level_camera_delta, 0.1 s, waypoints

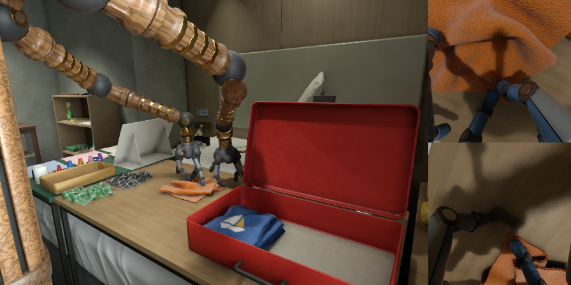R 54 478 1221, 7 100 6, -80 10 -59, 52, tips 0 -35 179, 144 0 159, 1 36 179, -146 0 158. L -142 472 1281, 0 100 0, -80 0 -60, 2, tips 0 8 179, 116 0 176, 0 -14 179, -116 0 177. Base. Camera 502, -1 23 97, 100 4 0

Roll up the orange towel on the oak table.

R502503510500500500503t500500500i501500499m500501501r499500500 L500492507500500500498t500484491i499500500m500523486r499500500 B500500500
